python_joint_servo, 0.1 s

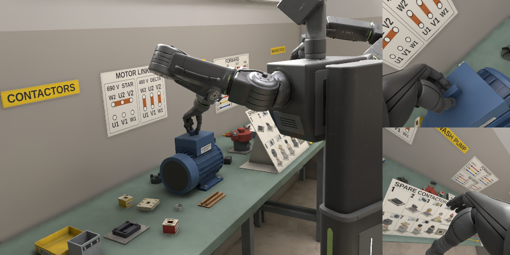R joints 170 73 -134 134 -83 81 -124, 384 -265 432, 0 0 -100, 100 0 0, 81, tips 13 -10 103, 18 89 104, 3 90 105, -11 90 102, -24 88 86. L joints 117 41 -129 120 60 -71 111, 512 188 219, 0 -1 -100, -90 -43 0, 9, tips 12 -28 104, 20 -50 105, 5 -50 105, -8 -36 47, -18 -35 43. Torso joints 768. Base. Camera -792 933 599, 85 -48 -23, -50 -86 -7
right.servo_j([2.969, 1.276, -2.336, 2.337, -1.451, 1.408, -2.171])
right.gripper.move(0.081)
right.move_thumb(0.013, -0.010, 0.103)
right.move_index(0.018, 0.089, 0.104)
right.move_middle(0.003, 0.090, 0.105)
right.move_ring(-0.011, 0.090, 0.102)
right.move_little(-0.024, 0.088, 0.086)
left.servo_j([2.047, 0.720, -2.250, 2.090, 1.041, -1.241, 1.935])
left.gripper.move(0.009)
left.move_thumb(0.012, -0.028, 0.104)
left.move_index(0.020, -0.050, 0.105)
left.move_middle(0.005, -0.050, 0.105)
left.move_ring(-0.008, -0.036, 0.047)
left.move_little(-0.018, -0.035, 0.043)
torso.move(0.768)
base.move(0.000, 0.000, 0.000)

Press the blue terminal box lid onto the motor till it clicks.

left.servo_j([2.042, 0.719, -2.253, 2.092, 1.031, -1.244, 1.942])
left.gripper.move(0.000)
left.move_thumb(0.013, -0.042, 0.100)
left.move_index(0.018, -0.042, 0.102)
left.move_middle(0.005, -0.042, 0.102)
